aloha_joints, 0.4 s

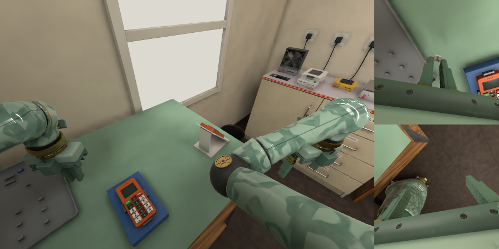R joints 73 -21 67 120 50 149 29, 402 -424 47, 0 0 -100, 2 -100 0, 110. L joints 87 50 -72 107 122 -121 -91, 511 246 66, 1 1 -100, -12 -99 -1, 13. Torso joints 218. Base. Camera 204 -18 461, 75 -17 -63, -21 -98 0
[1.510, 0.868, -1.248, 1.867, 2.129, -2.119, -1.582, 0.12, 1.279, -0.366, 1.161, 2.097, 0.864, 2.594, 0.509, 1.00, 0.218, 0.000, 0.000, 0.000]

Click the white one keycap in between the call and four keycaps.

[1.638, 0.712, -1.446, 2.114, 2.136, -2.021, -0.762, 0.00, 1.279, -0.366, 1.162, 2.097, 0.864, 2.594, 0.509, 1.00, 0.218, 0.000, 0.000, 0.000]
